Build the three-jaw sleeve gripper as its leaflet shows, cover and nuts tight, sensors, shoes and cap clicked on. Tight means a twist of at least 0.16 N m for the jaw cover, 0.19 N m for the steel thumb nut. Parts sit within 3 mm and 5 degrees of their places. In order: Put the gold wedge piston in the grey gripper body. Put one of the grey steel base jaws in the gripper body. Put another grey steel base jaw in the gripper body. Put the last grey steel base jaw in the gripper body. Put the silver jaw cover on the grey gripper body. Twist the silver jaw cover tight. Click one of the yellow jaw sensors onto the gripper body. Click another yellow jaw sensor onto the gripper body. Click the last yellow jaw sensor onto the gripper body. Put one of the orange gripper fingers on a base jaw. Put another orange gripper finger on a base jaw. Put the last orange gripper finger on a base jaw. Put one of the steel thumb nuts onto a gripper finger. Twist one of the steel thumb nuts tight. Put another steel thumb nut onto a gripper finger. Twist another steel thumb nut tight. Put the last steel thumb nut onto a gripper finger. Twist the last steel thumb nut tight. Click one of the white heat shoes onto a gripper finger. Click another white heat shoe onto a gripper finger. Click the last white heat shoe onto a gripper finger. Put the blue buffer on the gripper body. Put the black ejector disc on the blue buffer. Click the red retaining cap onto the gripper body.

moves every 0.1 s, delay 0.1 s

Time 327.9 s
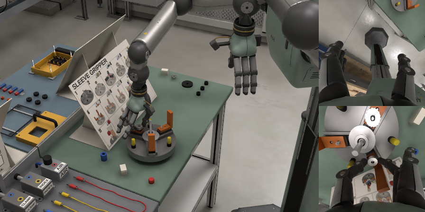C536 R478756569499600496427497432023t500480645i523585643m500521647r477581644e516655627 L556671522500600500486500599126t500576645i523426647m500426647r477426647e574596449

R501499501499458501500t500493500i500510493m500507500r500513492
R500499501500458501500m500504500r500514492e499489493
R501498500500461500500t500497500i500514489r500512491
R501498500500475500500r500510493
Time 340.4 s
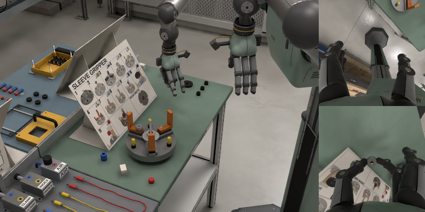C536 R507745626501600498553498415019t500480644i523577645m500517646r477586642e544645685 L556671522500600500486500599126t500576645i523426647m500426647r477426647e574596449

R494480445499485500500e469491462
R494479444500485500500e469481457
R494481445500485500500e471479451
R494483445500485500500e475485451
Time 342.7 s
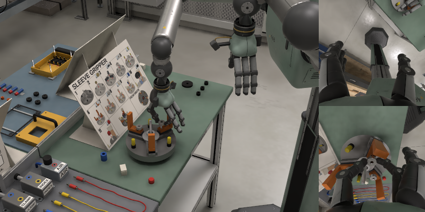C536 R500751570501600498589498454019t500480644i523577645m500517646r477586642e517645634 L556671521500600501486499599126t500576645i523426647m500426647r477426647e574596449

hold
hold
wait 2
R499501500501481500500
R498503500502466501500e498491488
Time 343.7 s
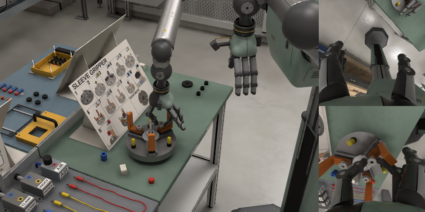C536 R499753570501600500599499487019t500481644i523577645m500517646r477586642e516643630 L556671521500600501486499599126t500576645i523426647m500426647r477426647e574595449

hold
hold
hold
R501502500
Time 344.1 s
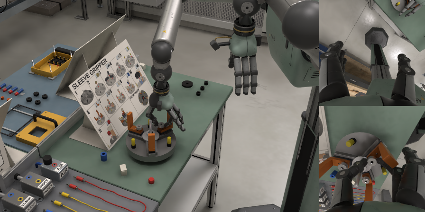C536 R499754570501600500599499486019t500481644i523577645m500518646r477587642e516644630 L556671522500600500486500599126t500576645i523426647m500426647r477426647e574595449

R501504501
R501503501
hold
hold
R500501500499517498500
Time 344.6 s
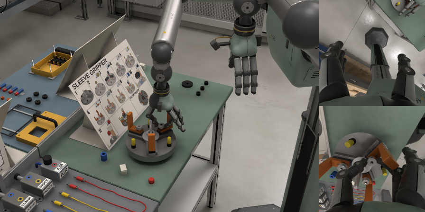C536 R499755570501600500599499486019t500481644i523577645m500517646r477587642e516645630 L556671522500600501486500599126t500576645i523426647m500426647r477426647e574595449

R500501500498534495500t500509497m500486495
R500501500498543496500t500508497
R501501500499546499500
R502502500500546500500e501512506
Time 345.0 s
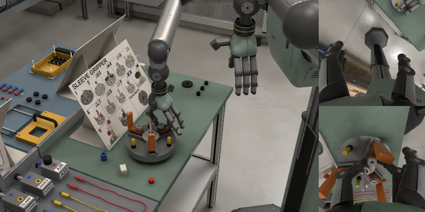C536 R499755570505600498589495455019t500481644i523577645m500518646r477587642e517649633 L556671521500600501486499599126t500576645i523426647m500426647r477426647e574595449

R501501500501547500500
R501501500501547500500t500509497m500483494
R501502500500543500500t500508498m500486496r500502499
R501501501500527500500t500503499m500495499r500501500
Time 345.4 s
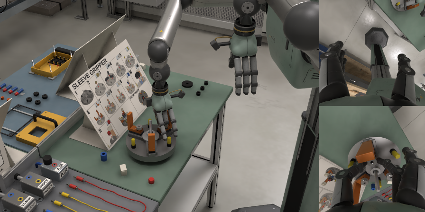C536 R499755570503600496532495405019t500481644i523577645m500518646r477587642e517654636 L556671521500600501486499599126t500576645i523426647m500426647r477426647e574596449

R501501501500508500500t500499500m500501500
R501502501500484500500r500499501e499495496
R501501501500464500500t500499500m500501500
R500499500500455500500t500499500
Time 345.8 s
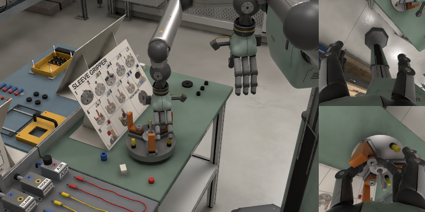C536 R499755570502600496513495401022t500480644i523577645m500519647r477587642e518655636 L556671522500600501486500599126t500576645i523426647m500426647r477426647e574596449

R501499500500454500500t500497500i500502499m500503500r500502499
R501499501499455500500t500494500i500509495m500507499r500506496e498488492
R501499501499455500500t500498501i500525484m500497500r500516488
R501498501499454500500t500504500i500522486m500491498
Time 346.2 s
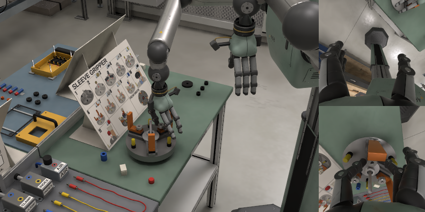C536 R499756570505600497576494436028t500477644i523580644m500522647r477588640e517650633 L556671521500600501486500599126t500576645i523426647m500426647r477426647e574596449

R501499500500457500500t500500501i500516489m500499500
R501499501500473500500t500503500m500500501
R501499501500493500500i500501499m500497499
R501498500500517500500t500507498i500497502m500488497r500500499
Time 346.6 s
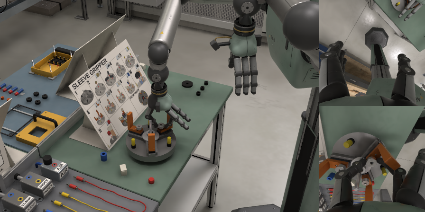C536 R499756570506600499599494488025t500477645i523603629m500520647r477600631e516646630 L556671521500600501486499599126t500576645i523426647m500426647r477426647e574596449

R501498500500536500500t500512496i500494505m500481493r500496503e500508505
R501498501500545500500t500512495i500494505m500481492r500493505
R501498500501547500500t500512496i500494505r500494504
R501498500501546500500i500494505m500482493r500497502
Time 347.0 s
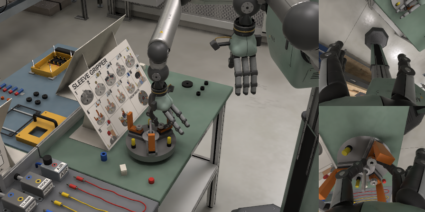C536 R499755570506600497585494447019t500480644i523598633m500517646r477594637e517649633 L556671521500600501486499599126t500576645i523426647m500426647r477426647e574596449

R501498500501546501500i500493505r500499500e502509506
R501498501500546501500i500493504r500501499
R500498500500542500500t500508497i500496503m500486495r500502499
R500499501500527500500t500503499i500502499m500495499r500503498
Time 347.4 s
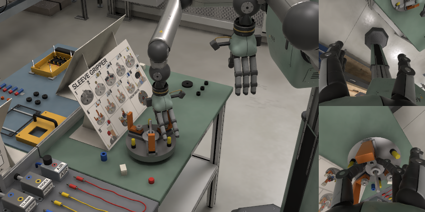C536 R499755570503600496532495405019t500480644i523590639m500517646r477586642e517653636 L556671521500600501486499599126t500576645i523426647m500426647r477426647e574596449

R500499501500508500500t500499500i500505497m500501500r500503498
R501498501500483500500
R501499500500464500500t500499500e498489493
R501499500500456500500t500499500m500500499
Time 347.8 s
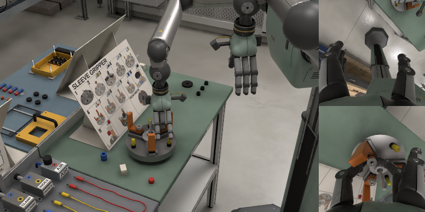C536 R499755570503600496519495402023t500479645i523593638m500519647r477586642e518655637 L556671521500600501486499599126t500576645i523426647m500426647r477426647e574596449

R501499501500454500500t500497500i500501499m500503500r500503498
R501499501499453500500t500494500i500503497m500507500r500508495
R502499501499454500500t500501500i500509492m500501500r500517487e499488492
R501499501499454500500m500496499
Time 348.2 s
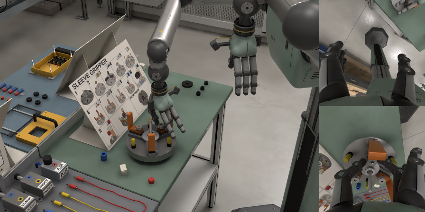C536 R499755570505600497576494436028t500476645i523593637m500522647r477587642e517650634 L556671521500600501486499599126t500576645i523426647m500426647r477426647e574596449

R501499501500458500500t500508498i500507494m500487497r500509492
R501499500500473500500t500501500i500507494m500498500r500506495
R501499500500492501500
R501499500500517501500t500504499i500504497m500494498r500503497
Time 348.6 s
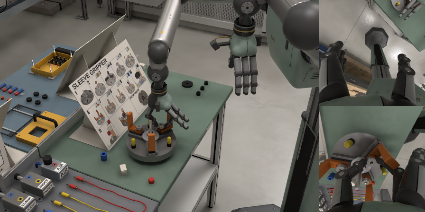C536 R499755570506600499599494488021t500479644i523597634m500518646r477598633e516645630 L556671521500600501486500599126t500576645i523426647m500426647r477426647e574596449

R501500501500537500500t500510497i500498501m500486495r500498502e500508505
R501500501500545500500t500511496i500494505m500483494r500493505
R501499500500546500500t500511496i500494505m500483493r500493506
R501499500500545500500i500494505r500494505
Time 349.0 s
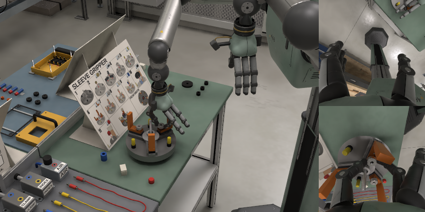C536 R499755570505600497585494447019t500481644i523598633m500518646r477597634e517648633 L556671522500600501486499599126t500576645i523426647m500426647r477426647e574596449

R501500500501546500500t500511496i500494505m500482493r500493504
R501499500501546500500i500495504
R501499501500543500500t500508497i500498502m500487495r500499501e501509503
R501500501500527500500t500503499i500501499m500496499r500505496
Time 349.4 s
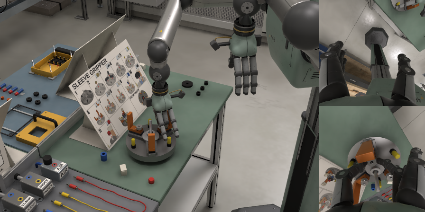C536 R499755570503600496532495405019t500481644i523591638m500517645r477587641e517654636 L556671521500600501486499599126t500576645i523426647m500426647r477426647e574596449

R501499501500507500500t500499500i500503498m500501500r500507495
R501499501500483500500r500506496
R501499501500464500500t500499500
R500499500499456500500t500499500m500500499
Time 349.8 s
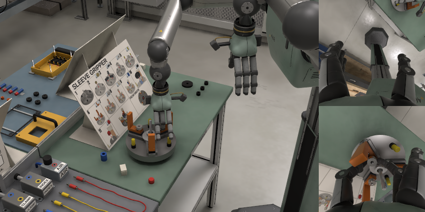C536 R499755570503600496519495402022t500480644i523593637m500520646r477588641e518654636 L556671521500600501486499599126t500576645i523426647m500426647r477426647e574595449

R500499500499454500500t500497500m500502500e498487492
R501499501500454500500t500494500i500503498m500505500r500504497
R501499501500454500500t500500501i500509492m500501501r500510491
R501499500499454500500t500503501m500497501
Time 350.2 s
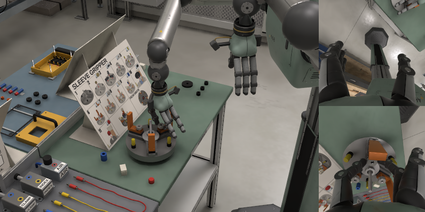C536 R499755570505600497577494436027t500477644i523594637m500522646r477593637e517649633 L556671521500600500486500599126t500576645i523426647m500426647r477426647e574596449

R501499501499458500500t500504501m500497501
R501499501499473500500t500504500m500496500
R501499500500493501500t500505499i500504497m500493498r500504496
R501499500500517501500t500510497i500501499m500486495r500501499e499502501
